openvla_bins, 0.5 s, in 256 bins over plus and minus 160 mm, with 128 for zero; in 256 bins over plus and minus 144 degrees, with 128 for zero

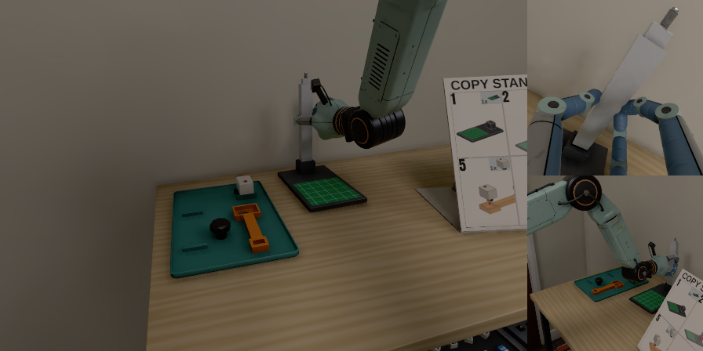R 117 -147 820, -35 -22 91, 93 -17 32, 22, tips 0 -28 147, 7 12 141, -7 12 141. Base. Camera 355, -4 -92 -39

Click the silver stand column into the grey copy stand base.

128 137 132 128 128 128 12 128 128 128 128 128 128 128 128 128 128 128 128
